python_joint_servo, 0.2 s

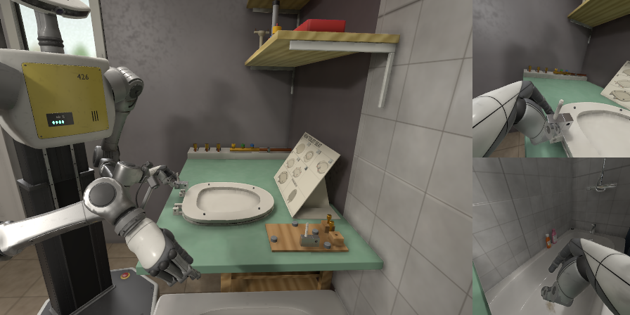R joints 27 23 -44 102 -1 -65 103, 682 -62 898, 32 56 -76, 87 -50 0, 19, tips 15 26 134, 17 75 135, 7 47 80, -11 44 72. L joints -33 -1 -35 117 -81 -105 149, 252 304 856, 51 55 -66, 57 -79 -22, 5, tips 16 -35 134, 17 -64 135, 7 -48 68, -11 -47 60. Torso joints 779. Base. Camera 989 -371 1281, -51 80 -30, 84 54 2
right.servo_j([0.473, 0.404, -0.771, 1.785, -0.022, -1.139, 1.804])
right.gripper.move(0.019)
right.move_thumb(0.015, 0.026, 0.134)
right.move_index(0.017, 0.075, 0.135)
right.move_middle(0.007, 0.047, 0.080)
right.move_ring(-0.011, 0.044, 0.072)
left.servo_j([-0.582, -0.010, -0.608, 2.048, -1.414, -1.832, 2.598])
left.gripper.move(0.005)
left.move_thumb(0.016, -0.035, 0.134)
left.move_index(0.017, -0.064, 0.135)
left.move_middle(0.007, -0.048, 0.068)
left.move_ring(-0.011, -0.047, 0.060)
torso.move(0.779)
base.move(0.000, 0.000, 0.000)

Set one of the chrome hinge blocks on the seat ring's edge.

right.servo_j([0.474, 0.404, -0.771, 1.784, -0.021, -1.139, 1.804])
right.move_index(0.016, 0.075, 0.135)
right.move_middle(0.007, 0.047, 0.081)
right.move_ring(-0.010, 0.044, 0.071)
left.servo_j([-0.619, 0.008, -0.626, 2.023, -1.413, -1.858, 2.701])
left.gripper.move(0.000)
left.move_thumb(0.020, -0.066, 0.121)
left.move_index(0.022, -0.034, 0.121)
